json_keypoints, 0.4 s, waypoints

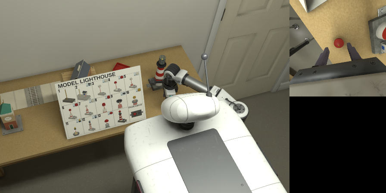R 604 -172 66, 0 1 -100, 98 -21 -1, 57. Base. Camera -363 426 1548, 55 -27 -79, -35 -94 7
{"arm": {"points": [604.8, -173.0, 185.5, 566.5, -164.4, 65.7, 642.1, -180.4, 65.3]}, "base": [0.0, 0.0, 0.000]}

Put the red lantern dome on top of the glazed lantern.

{"arm": {"points": [607.2, -177.8, 138.0, 568.9, -169.1, 18.3, 644.5, -185.2, 17.8]}, "base": [0.0, 0.2, 0.000]}
